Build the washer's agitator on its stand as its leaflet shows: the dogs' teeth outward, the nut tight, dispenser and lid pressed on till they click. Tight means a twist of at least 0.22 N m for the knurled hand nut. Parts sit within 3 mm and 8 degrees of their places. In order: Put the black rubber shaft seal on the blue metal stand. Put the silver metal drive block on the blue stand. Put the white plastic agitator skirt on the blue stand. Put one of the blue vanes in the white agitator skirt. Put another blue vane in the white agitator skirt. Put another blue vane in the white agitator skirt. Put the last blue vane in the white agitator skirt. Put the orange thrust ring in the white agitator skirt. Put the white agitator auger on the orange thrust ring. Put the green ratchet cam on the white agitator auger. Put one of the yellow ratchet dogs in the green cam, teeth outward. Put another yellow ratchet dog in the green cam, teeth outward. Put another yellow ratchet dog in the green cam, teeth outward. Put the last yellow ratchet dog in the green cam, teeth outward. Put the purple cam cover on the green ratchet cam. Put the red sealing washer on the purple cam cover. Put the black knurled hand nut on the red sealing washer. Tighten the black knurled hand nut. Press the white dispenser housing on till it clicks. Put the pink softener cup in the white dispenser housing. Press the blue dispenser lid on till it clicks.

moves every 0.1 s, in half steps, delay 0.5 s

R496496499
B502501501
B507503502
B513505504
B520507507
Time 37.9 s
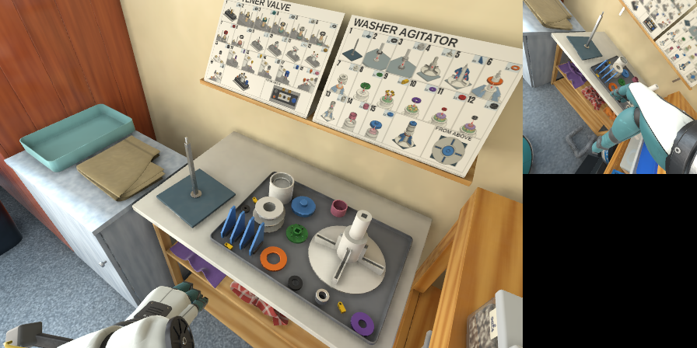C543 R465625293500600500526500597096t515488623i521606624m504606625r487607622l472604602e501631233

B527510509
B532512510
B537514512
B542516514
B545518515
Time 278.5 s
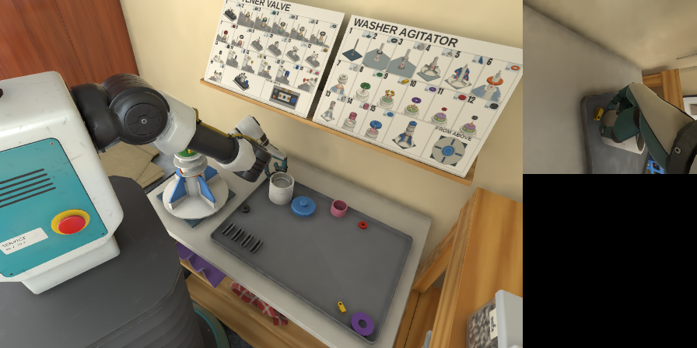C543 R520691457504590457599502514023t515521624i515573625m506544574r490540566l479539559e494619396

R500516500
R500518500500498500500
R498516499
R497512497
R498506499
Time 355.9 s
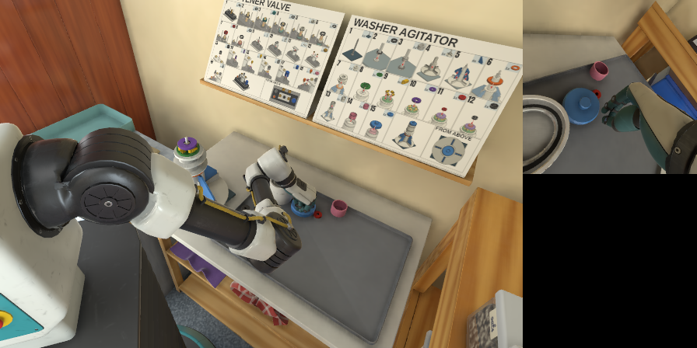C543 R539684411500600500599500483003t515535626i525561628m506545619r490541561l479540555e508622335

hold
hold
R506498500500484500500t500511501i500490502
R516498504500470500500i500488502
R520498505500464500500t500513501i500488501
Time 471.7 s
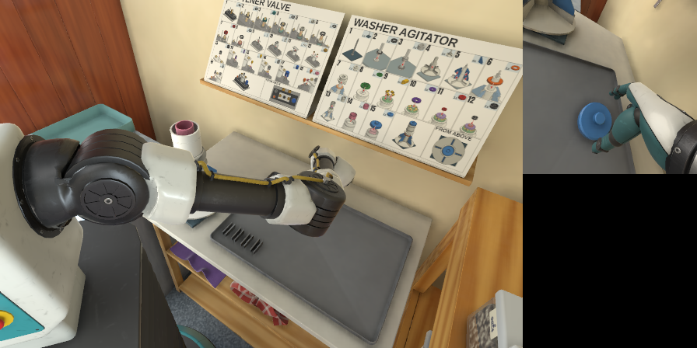C543 R545683424500600500457500590096t515488623i524606624m506606625r490540566l479539559e525597340

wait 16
R497518497
R496538495500502500500
R495546495500502500500
R495540497
R496526499
R496510499
hold
hold
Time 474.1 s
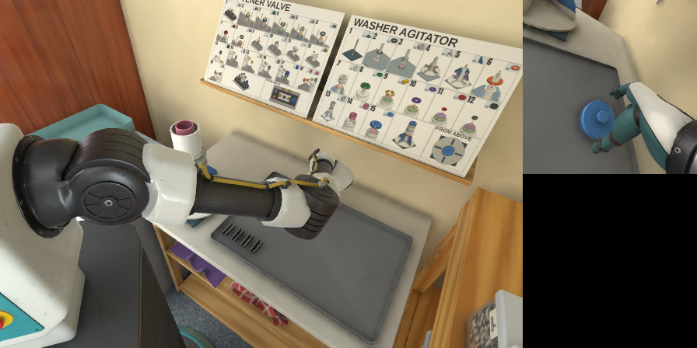C543 R545688424499600500458500591096t515488623i524606624m506606625r490540566l479539559e522601341

R497496497t500511501i500492501m500495500
Rt500511502i500491501
Rt500510501i500492501m500495500
Rt500507500i500494500m500495500
Rt500501500i500494500m500495500
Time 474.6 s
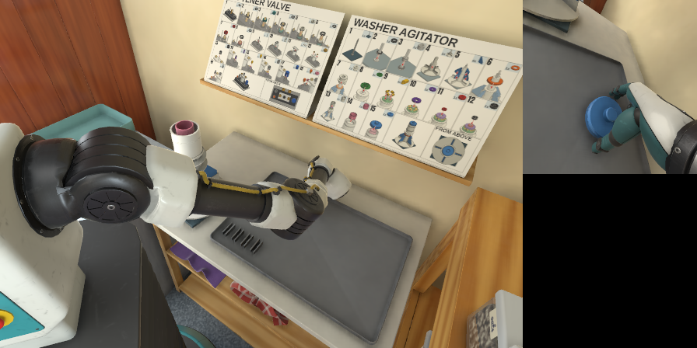C543 R544695424500600500458500591096t515488623i524606624m506606625r490540566l479539559e517607345

Ri500499500m500495500
Rm500495500
Rm500495500
Rt500504500i499497500m500499500
Rt500522501i499489501m500492500r500500499l500500499
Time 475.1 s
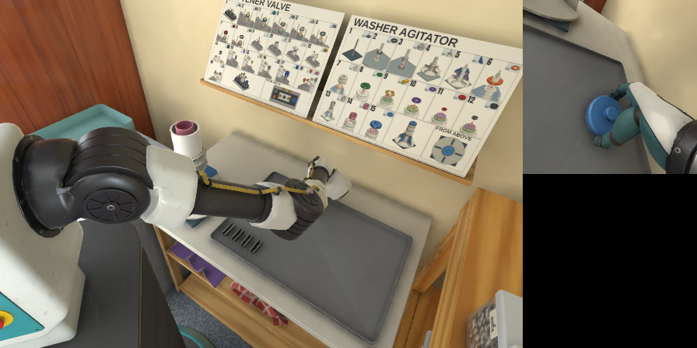C543 R544695424500600500458500591085t515499624i524597625m506600625r490540566l479539559e517607345

Rt501540498i499480501m500483499r500500497l500500497
Rt503552492i498474500m500475497
Ri498473500r500500497
R498488499t503551491i498473499m500474496r500500497l501501497
R498480499
R498470499r500500497
R495462497r500501497l500500498
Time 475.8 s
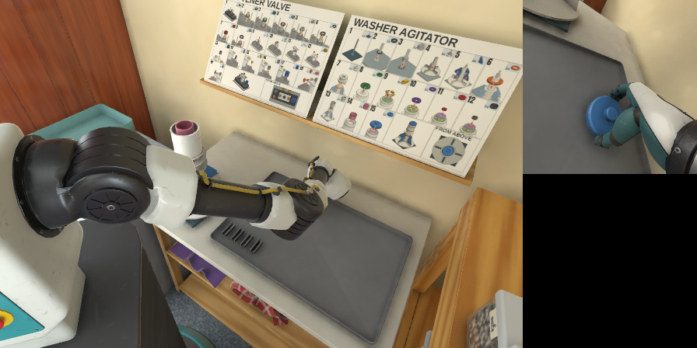C543 R544695424500600500458500591080t515500624i524594625m506595625r490540564l479539558e517607345

R497456497
R497456497
R496470499t504550491r500501498l500501498
hold
hold
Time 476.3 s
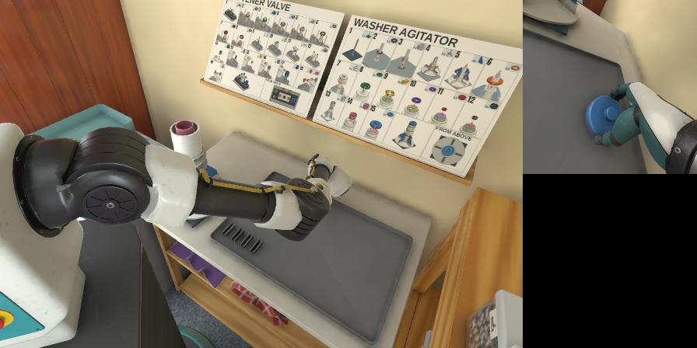C543 R545691424500600500458500591079t515501625i525594625m506595625r490540560l479540554e520605343

Rr499501499l500501499
R494494502
R477492513500498500500
R456490527500496500500
R435478543500492500500
R421460553500490500500
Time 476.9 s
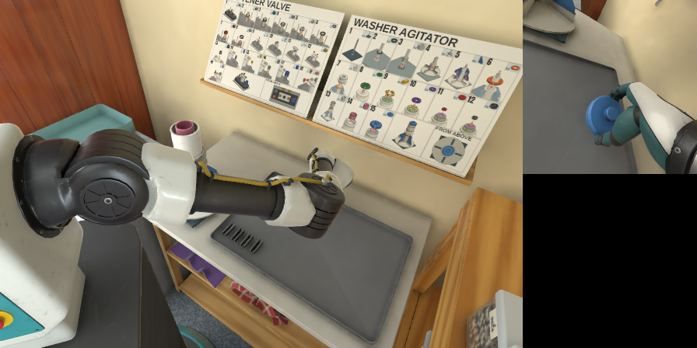C543 R544685424500600500458500591079t515501625i525594625m506595625r490542557l478541551e525598340

R415444553500490500500
R420436547499490498500
R422428542500490500500
R425424537500492500500
R428422532500492500500
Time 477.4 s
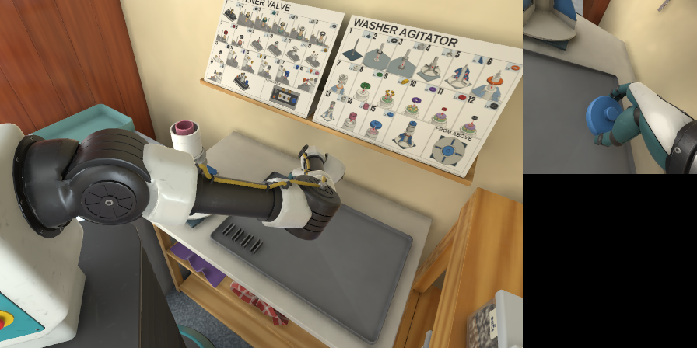C543 R536683429500600500455500589079t515501625i525594625m506595625r490543556l478542551e523600341

R428418531500490500500
R426416527501490502500
R427416522501490502500
R426414517500490500500
R427414512500490500500
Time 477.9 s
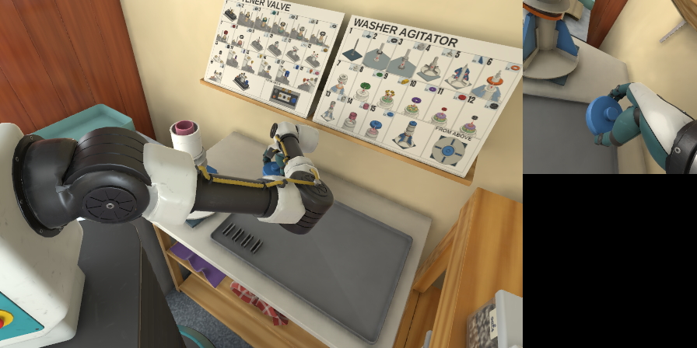C543 R516666442500600500447500585079t516501625i525594625m506595625r490543556l478542551e521601345

R425418508500490500500
R422418505500490500500
R420420497500490500500
R418422490500490500500
R414428482500490500500
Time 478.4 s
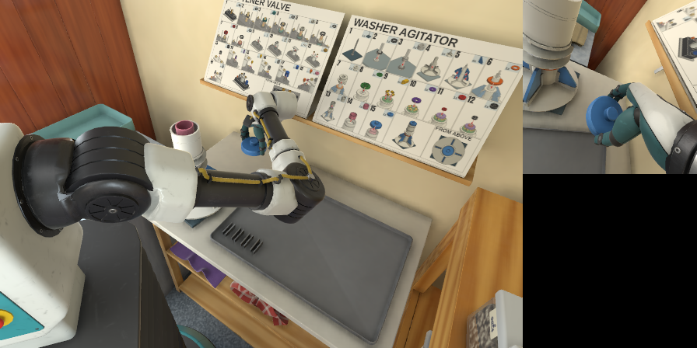C543 R496645449500600500440500580079t516501625i525594625m506595625r490543556l478542551e518602352

R413434477499490502500
R409442465499490502500
R409452457500490500500
R413466449500490500500
R424480451500492500500
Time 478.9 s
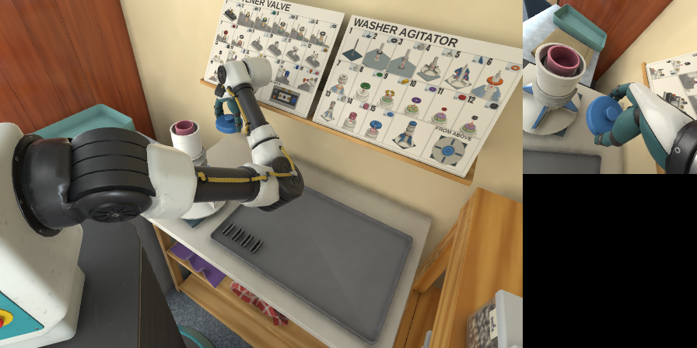C543 R476624450500600500433500574079t516501625i525594625m506595625r490543556l478542551e508606362

R449504464
R474520482498496501500
R492516492498498501500
hold
hold
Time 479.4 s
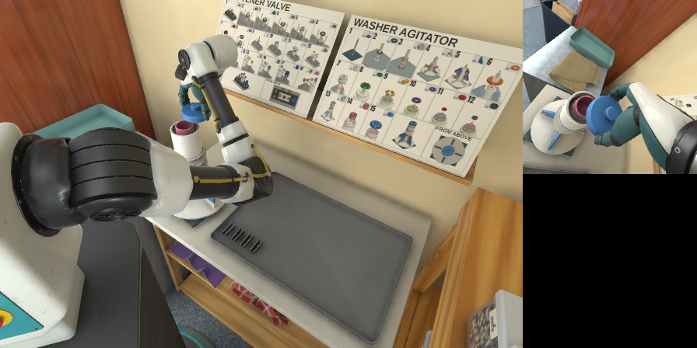C543 R452610441499600500426499568079t516501625i525594625m506595625r490543556l478542551e493614369

hold
R498504499
R498512499
R498516499
R498516499
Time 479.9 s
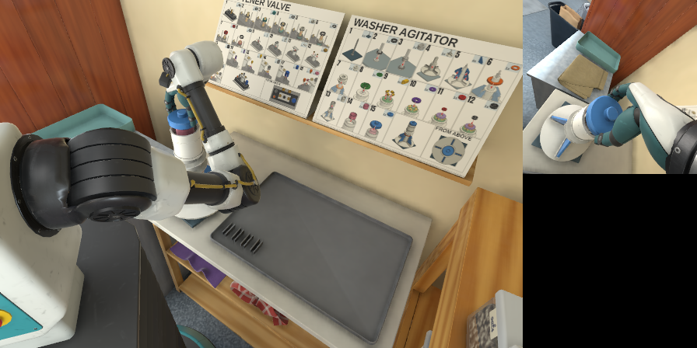C543 R446613436499600500425500566079t516501625i525594625m506595625r490543556l478542551e487619368

R498512499
R499508498
R499504498
R498502499
R497500497
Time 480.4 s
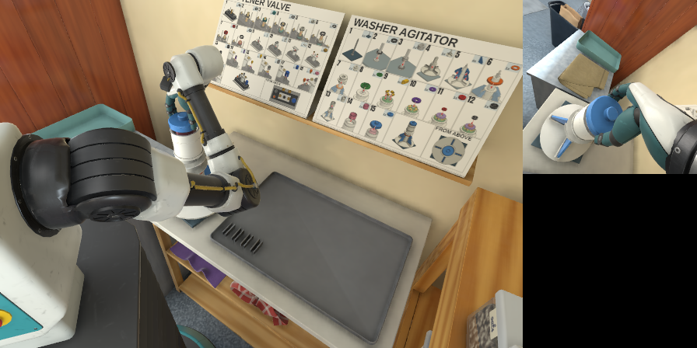C543 R446616436499600499425500566079t516501625i525594625m506595625r490543556l478542551e487620367

hold
hold
R498496499
hold
R498500499
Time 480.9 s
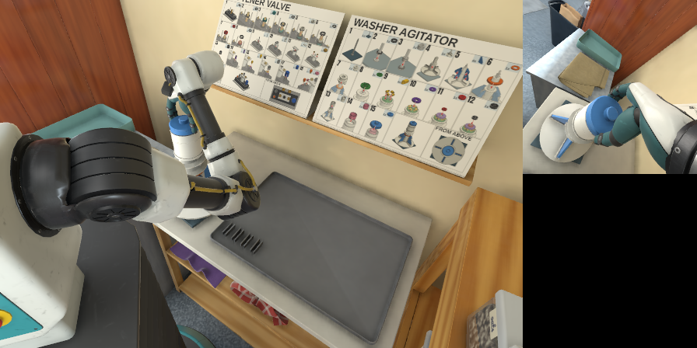C543 R446619436499600499425500566079t516501625i525594625m506595625r490543556l478542551e487621365

R498504499
R498508499
R498514499
R498520499
R499522498498500499500
R499522498
hold
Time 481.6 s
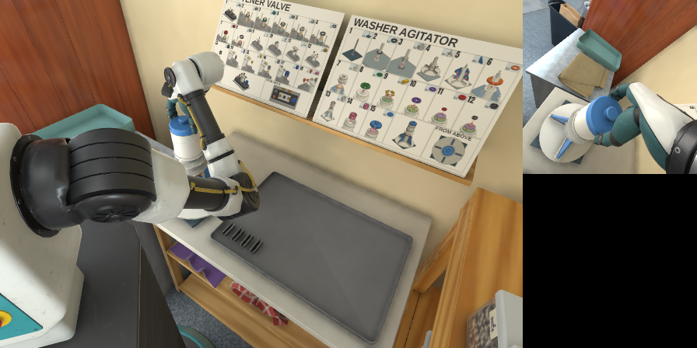C543 R446619436499600500425499566079t516501625i525594625m506595625r490543556l478542551e487621365

Rt503551490m499475497
hold
R499520498
R500510500
R500500500
R500496500
R498492499
hold
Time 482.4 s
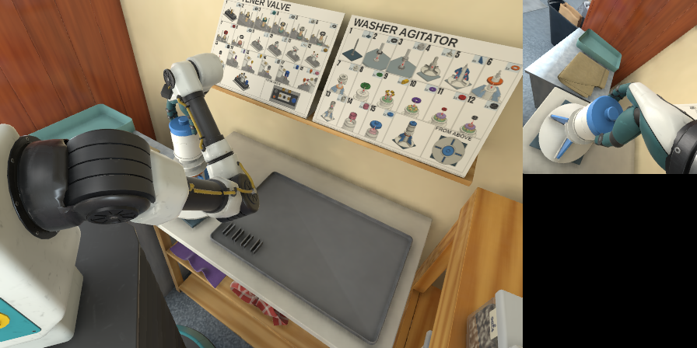C543 R445620436499600501425499566079t515501624i524594625m506594625r490543556l478542551e487622365

R497492497
hold
hold
hold
R499496498
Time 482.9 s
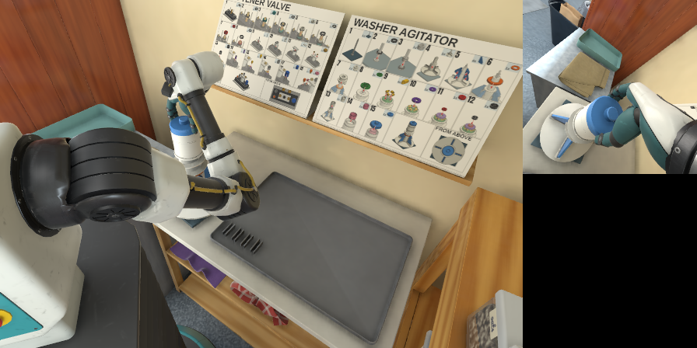C543 R446619436500600499425500566079t515501624i524594625m506595625r490543556l478542551e487621365

R499500498t502539496i498480500m500481498
R497500497t500513501i499493501m500493500
Rt500499500i500501500m500501500
Rt500497500i500503500m500503500
Rt500496500i500505500m500505500
R499498498t500490499i500507500m500511500r500500503l500499504
Rt500492499i500505500m500508500r500499504l500499503
Rt500496500i500503500m501503500r500498507l501498506
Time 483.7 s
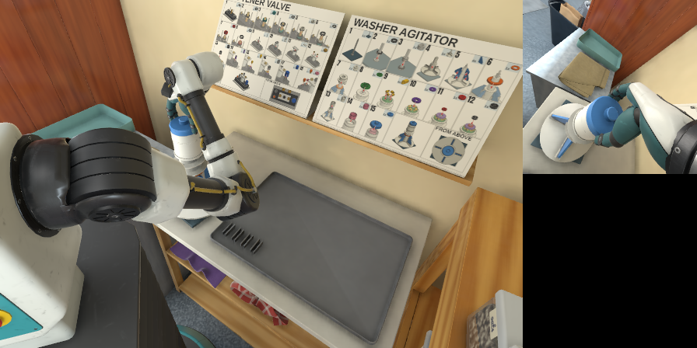C543 R445619436499600499425500566081t515499624i524595625m506595625r490543556l478542551e487622365

R498496499r500499504l500500503
R498486499r500501504l500501503
R498470499m500499500r500500502l500500502
R498444499r500500502
R496428495
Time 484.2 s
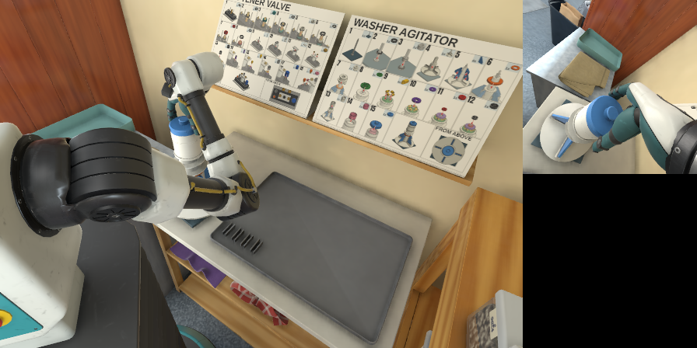C543 R446620436500600499425500566096t515489623i524603625m506606625r490542559l478541554e487622365

R491436475r500499501l501500501
R486452456r500499501l501500501
R486460448
R485462446r500500501l500499501
R485464446
